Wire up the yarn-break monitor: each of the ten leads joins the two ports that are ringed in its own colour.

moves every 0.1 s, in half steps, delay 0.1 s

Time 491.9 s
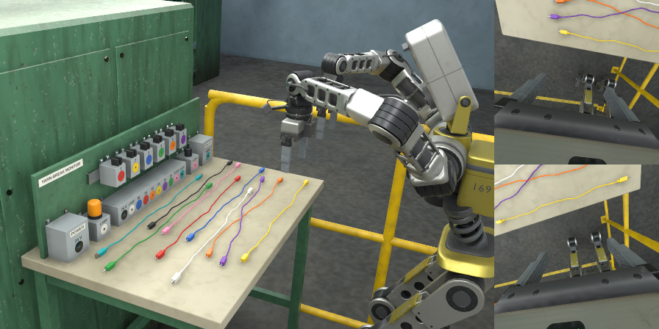C522 R574625635500600500544500590110e629577682 L544625570500600500545500590110e587574513

hold
R500496500 L500496500
R500484500e500484500 L500484500e500484500
R500468500e500468500 L500468500e500468500
R500456500e500458500 L500456500e500458500
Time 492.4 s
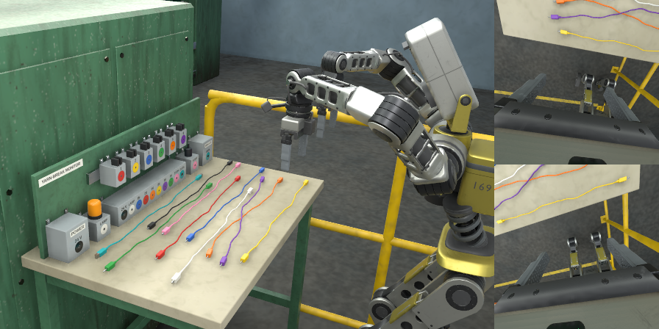C522 R574621635500600500544500590110e630574682 L544621570500600500545500590110e587571513

R500448500e500456498 L500448500e502454502
R500448500e502454498 L500450500e502454502
R500456500e500456498 L500456500e500458500
R500462500e500460500 L500460500e500460500
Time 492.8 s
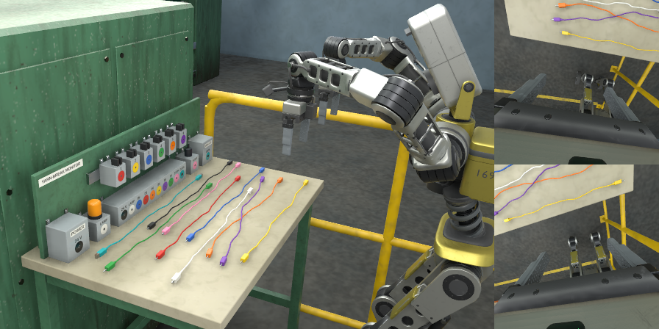C522 R574610635500600500544500590110e630564681 L544611570500600500545500589110e587561513

R500462500e500462500 L500462500e500460500
R500464500e500462502 L500464500e500462500
R500462500e500460502 L500462500e500462500
R500460500e500460500 L500460500e500460500
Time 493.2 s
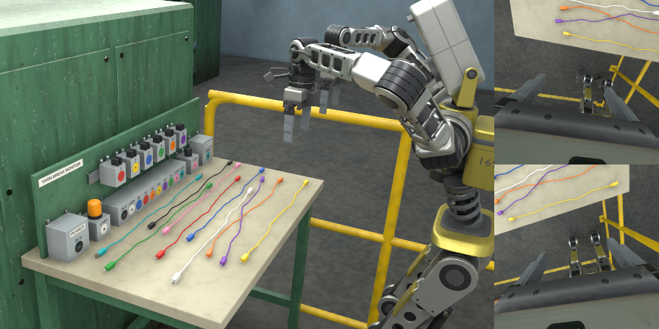C522 R574602635500600500544500590110e630556681 L544602570500600500545500590110e587553513

R500460500e500460500 L500462500e500460500
R500470500e498462502 L500470500e498462498
R500486500e498476504 L500484500e498476496
hold
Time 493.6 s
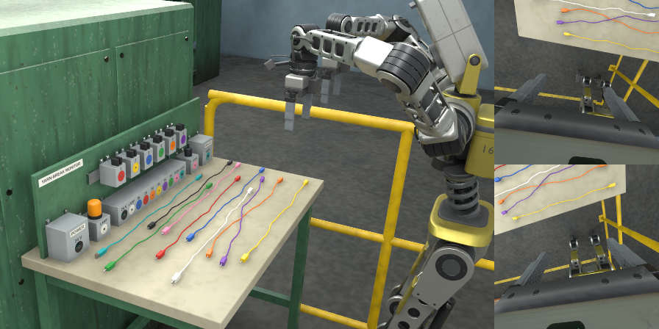C522 R575596635499600500544500590110e629548682 L544596570500600500545500590110e587545513

hold
hold
hold
hold
L500500500
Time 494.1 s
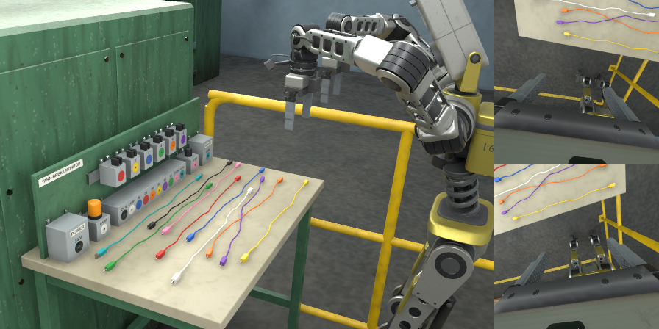C522 R574596635500600500544500590110e629549682 L544596570500600500545500590110e587545513

L496502498500500502500
L493506495501500506500
L489508491501500508500
L483512488503502512500e511502487
L478514484504502514500e514502482
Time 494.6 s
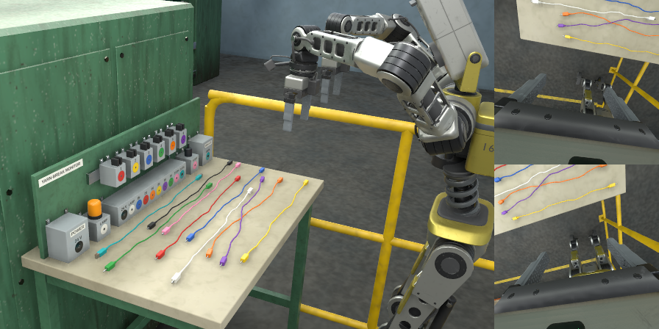C522 R574596635500600500544500590110e629549682 L542598569496600501545501589110e588546510

L476516483504502518500e516506478
L474520483504504520500e515508474
L472524481507506523500e517512472
L472524483507510525500e521516468
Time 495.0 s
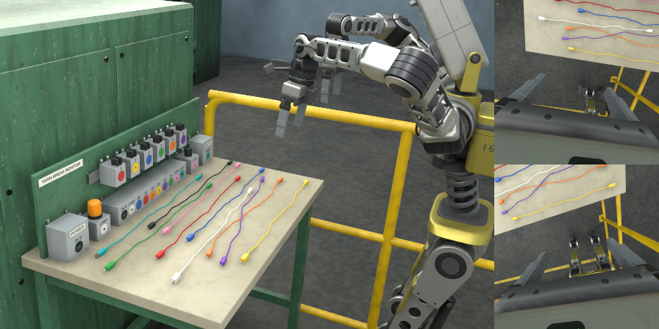C522 R574596635500600500544500590110e629548682 L536602565482598504547505588110e591548505

L472526487507512527500e520520466
L475526493509516527500e520522466
L480528500511520529500e522526463
L485528510513524531500e522530463
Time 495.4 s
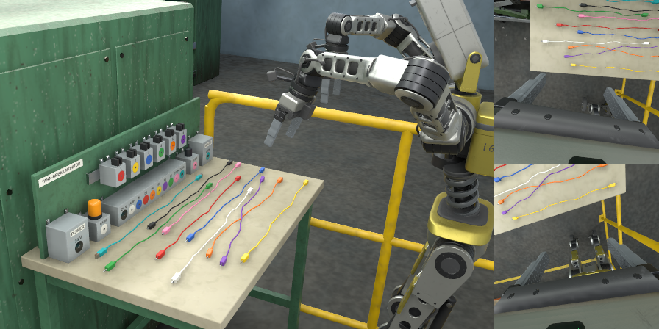C522 R574596635500600500544500590110e629549682 L531607563464592513554509583110e596553498

L490524521516530534500e520536464
L494516533516536538500e518542462
L493502541517538542500e514546466
L489486542513538547500e513546470
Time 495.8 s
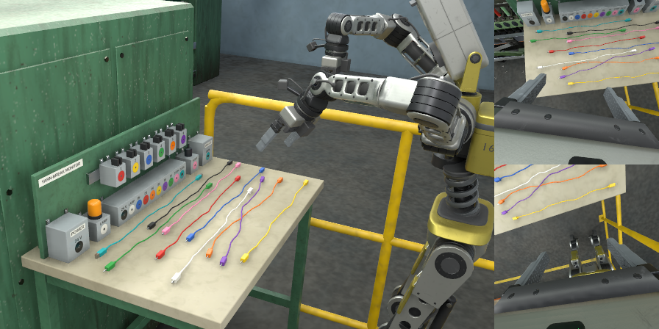C522 R574596635500600500544500590110e629548682 L529612568446577534569517570110e600561490

L482472538510538553500e509548475
L480460536506538556500
L484454536504540558500
L492452539501540562500
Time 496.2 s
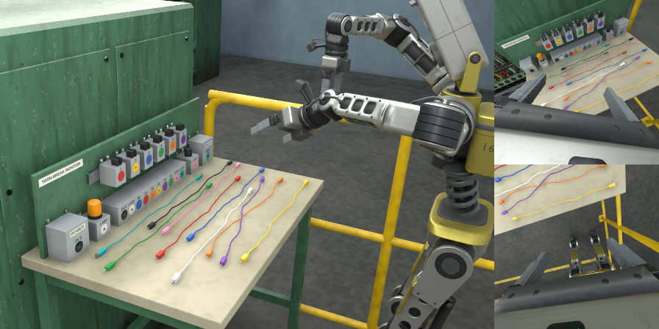C522 R574596635500600500544500590110e629549682 L525605576434550556575542551110e601571485

L505454546499540564500
L520456552497542567500
L537460558495546567500
L553466562494548569500
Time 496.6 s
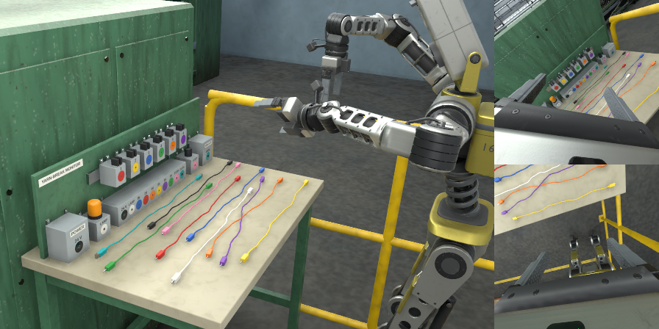C522 R574596635500600500544500590110e629549682 L527596587439519577559576528110e599581484

L567474563492550571500
L584486565490552572500
L598500564490554572500
L607512560488556574500
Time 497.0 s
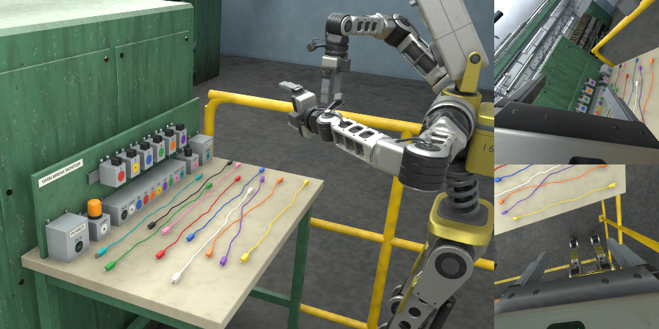C522 R574596635500600500544500590110e629549682 L543591601467500594518598507110e594591485

L614528552486558574500e468536518
Re502496502 L618544543484560574500e468526522
L618556533484560574500e463520528
L613572522484560574500e465518526
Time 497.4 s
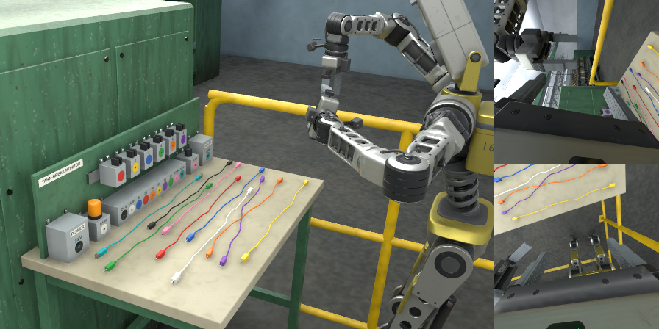C522 R574596635499600500544500590110e629548682 L568598611510503599464593501110e587598490

L604584509482562572500e463516530
L588594496480562573500e463512530
L571602484478560573500e464504534
L553604474478560571500e465500532
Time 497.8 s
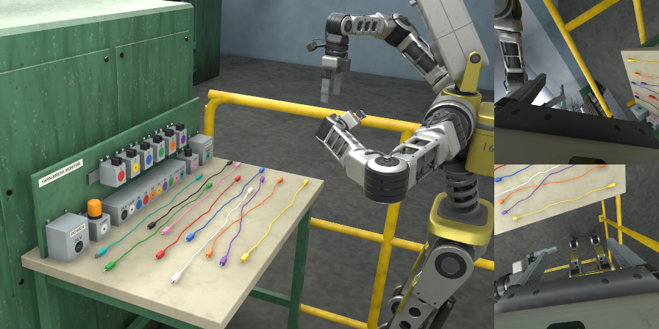C522 R574596635500600500544500590110e630548682 L589617612544532584424563516110e580600497

L532602466476558569500e466496534
L511600458474556569500e468492534
L491592455473554567500e470490534
L473582453471550564500e470486538
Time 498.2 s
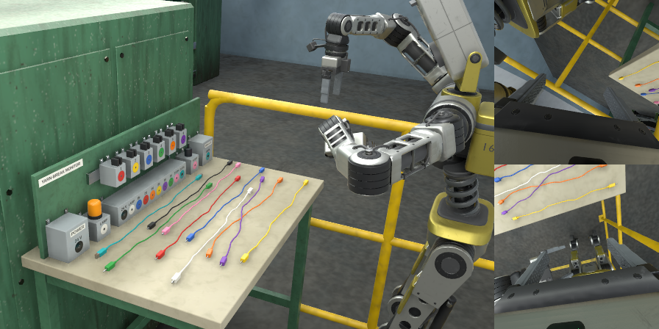C522 R574596635500600500544500590110e629548682 L595639605548569554414524545110e573599504

L456572453471548562500e472484537
L444558452470544560500e476476535
L435544455470540558500e477476533
L429528460472538555500e479476530
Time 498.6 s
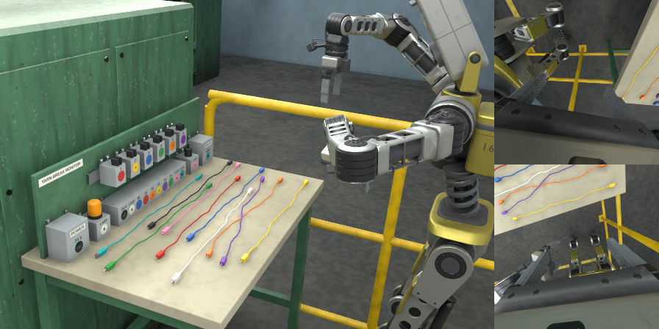C522 R574596635500600500544500590110e630549682 L585653594523594523429501570110e568594511

L428516464472534553500e483478526
L428504468473530549500e485476528
L428496472473526545500e487480524
L431488476475522543500e489476523
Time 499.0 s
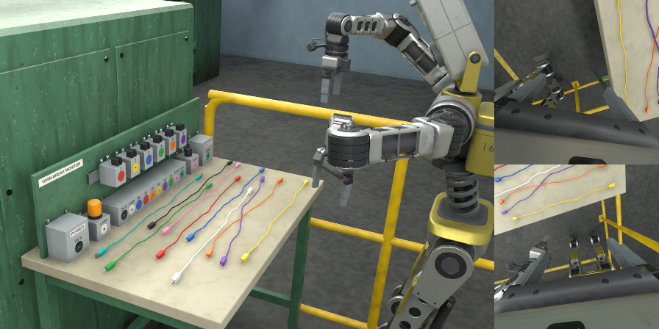C522 R574596635499600500544500590110e629548682 L569656587489599501450493586110e565590516

L437484479478520539500e492478521
L444478484482516534500
L452478487483512530500
L458476489485512528500
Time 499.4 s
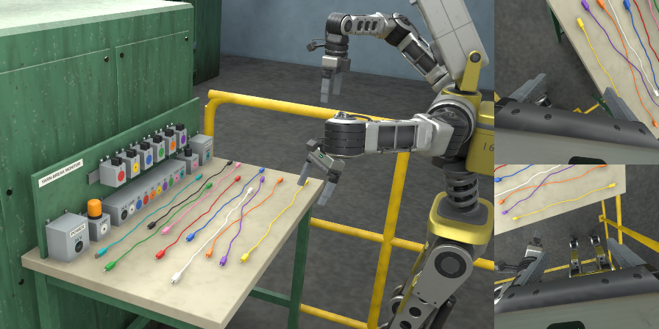C522 R574596635499600500544500590110e629548682 L556652583462592489464496593110e563586520

L467478492487510524500
L473480493488506519500e497484510
L479484496491504513500e497484512
L486490498495504509500
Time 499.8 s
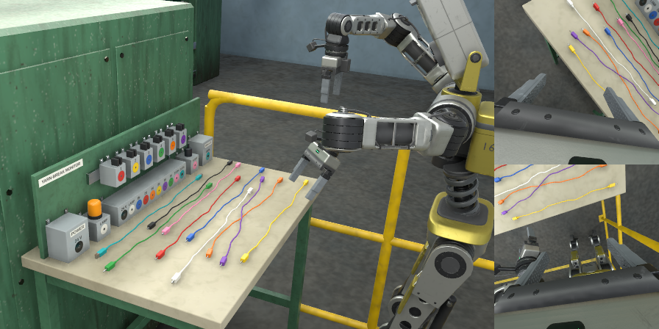C522 R574596635500600500544500590110e630549682 L549648581446583484470499595110e563583522

L492494499
L500500498498500502500
L500500500
L500502500500500500500
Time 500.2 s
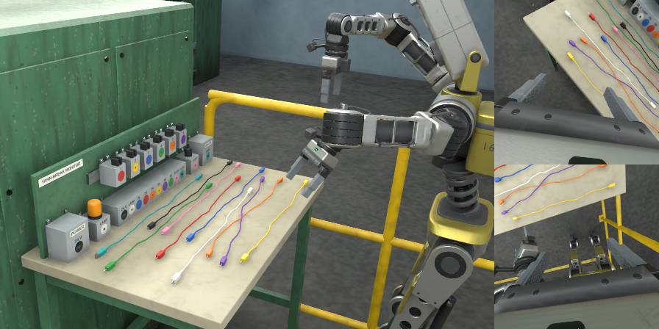C522 R574596635500600500544500590110e629548682 L548646581443581483472500596110e562583523

L500500500
hold
R498500502
R492502505500498504500
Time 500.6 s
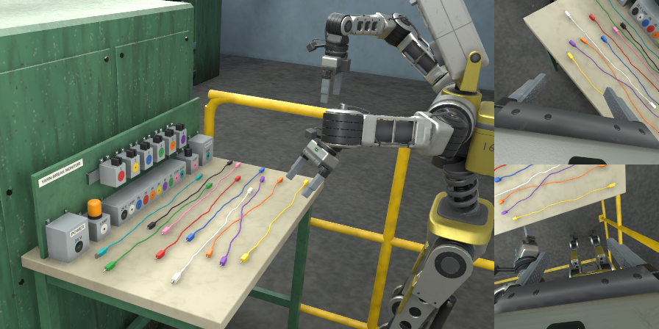C522 R574596636500600500544500590110e629548682 L548646581444581483472500596110e562583522

R487506510503496508500
R481508512505494509500
R476510517506490513500
R470512521508488517500
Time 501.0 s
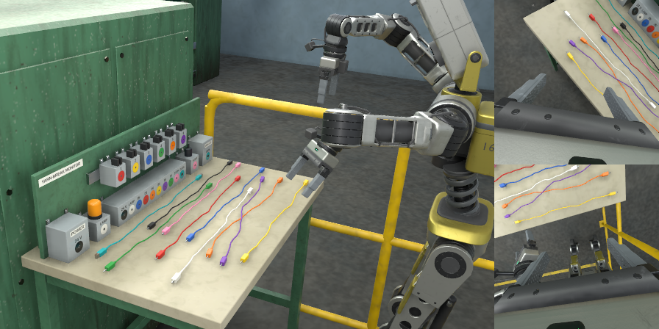C522 R570597638492600503540501592110e630549683 L548646581444581483472500596110e562583522

R465514526510486519500
R459512529510484521500
R455512531513480525500
R451510534517476526500
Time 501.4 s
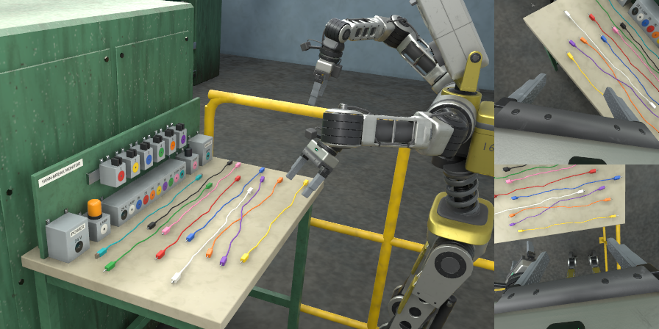C522 R562600644476597509529498596110e630550686 L548646581444581483472500596110e562583522

R448508536519472528500
R446504536521470530500
R445502534526466531500
R445498530528460533500
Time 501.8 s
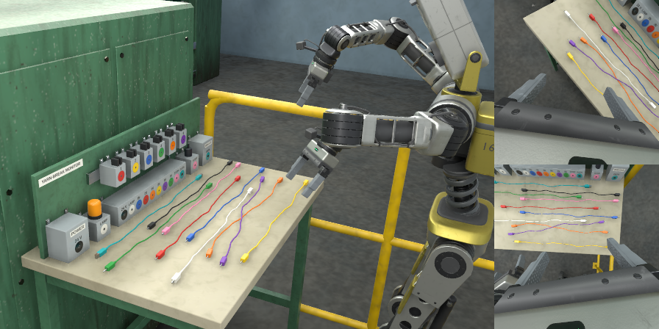C522 R550601652453587516508486599110e631552690 L548646581444581483472500596110e562583522

R446494524532456535500
R448488520536454534500
R451484510538450534500
R455478495538446536500
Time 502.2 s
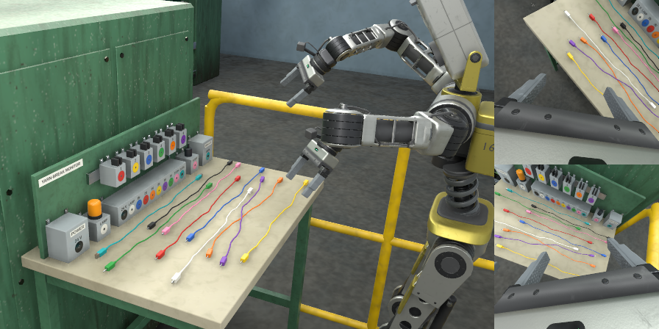C522 R539599656428567515481460590110e634555694 L548646581444581483472500596110e562583522

R462470480538442538500
R468464467541440540500
R479462454543438542500
R493462440543436543500
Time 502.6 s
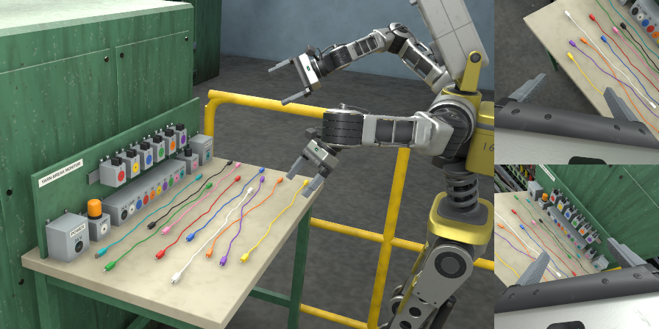C522 R532592649409541494464428559110e636558699 L548646581444581483472500596110e562583522

R510466430545434543500
R528476424549430543500
R543490421553430542500e514516519
R560506423555430540500
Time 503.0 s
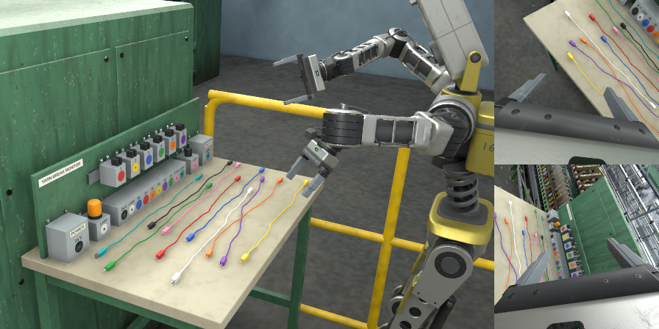C522 R538587633411521459473404510110e639562704 L548646581444581483472500596110e562583522

R576522425557430540500
R587538436559428540500
R597554447561428540500
R604570460563430537500e516518518
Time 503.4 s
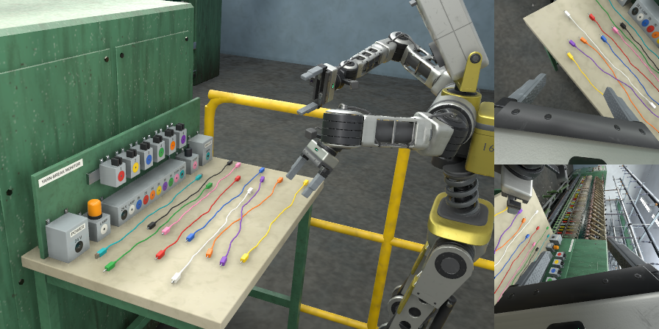C522 R556595619436524427510408461110e642566708 L548646581444581483472500596110e562583522

R608582478562430535500
R606594496564430533500
R602600515564432531500e516518516
R596602532564434529500e516522516
